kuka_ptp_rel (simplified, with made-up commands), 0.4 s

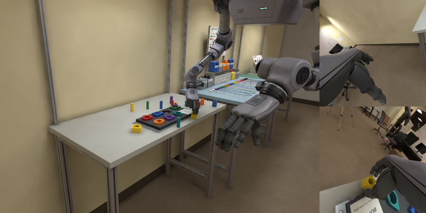R joints -45 28 106 67 -46 -83, 115 -306 901, 0 0 -100, 44 90 0, 45, tips 15 17 124, 23 77 125, 5 77 125, -11 40 66, -27 38 60. L joints -3 20 105 22 -58 -7, 493 357 1074, 12 3 -99, -98 18 -11, 96, tips 15 12 123, 26 -105 124, 5 -106 125, -16 -106 122, -40 -102 103. Torso joints 726. Base. Camera 942 713 1340, -47 -83 -31, -87 49 2

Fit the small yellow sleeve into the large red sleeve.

R: PTP_REL {A1 0.48, A2 -0.43, A3 -0.81, A4 0.12, A5 -0.15, A6 -0.68}
R: GRIP(46.1)
R: SET_middle({middle_x 0.0, middle_y -0.5, middle_z 1.0})
R: SET_little({little_x 0.0, little_y 0.0, little_z -1.2})
